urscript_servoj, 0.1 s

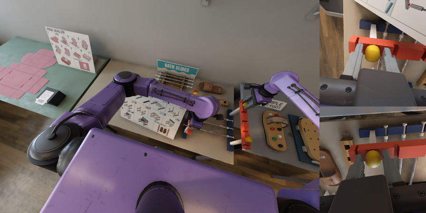R joints 82 61 90 83 -63 -99 136, 551 -389 192, 0 0 -100, -99 -12 0, 36. L joints 73 5 91 103 -69 -114 -136, 331 -95 191, 0 -1 -100, 100 -2 0, 36. Torso joints 836. Base. Head 17 63. Camera 110 19 752, 43 13 -89, 30 -96 0
servoj([1.4280, 1.0731, 1.5651, 1.4567, -1.0989, -1.7200, 2.3650]) # right
rq_move(158) # right
servoj([1.2738, 0.0861, 1.5921, 1.8043, -1.2009, -1.9928, -2.3693]) # left
rq_move(157) # left
set_torso([0.836])
set_base([0.000, 0.000, 0.0000])
set_head([0.2996, 1.1004])

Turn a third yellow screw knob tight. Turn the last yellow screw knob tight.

servoj([1.4131, 1.0729, 1.5838, 1.4549, -1.1034, -1.7260, 2.0660]) # right
servoj([1.3240, 0.0806, 1.5545, 1.7971, -1.1831, -1.9413, -2.0870]) # left
set_base([0.000, 0.000, -0.0003])
set_head([0.2974, 1.0990])
